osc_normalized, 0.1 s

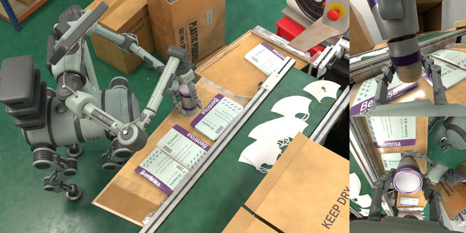R 530 -206 875, 9 5 -99, -45 90 0, 68. L 534 -219 774, 36 -93 0, -93 -36 0, 63. Camera 488 -1357 2360, -1 57 -82, 99 -11 -9

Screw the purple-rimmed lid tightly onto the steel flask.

[0.000, 0.001, -0.017, 0.000, 0.000, 0.000, 0.00, 0.000, 0.000, 0.000, 0.000, 0.000, 0.000, 0.08]
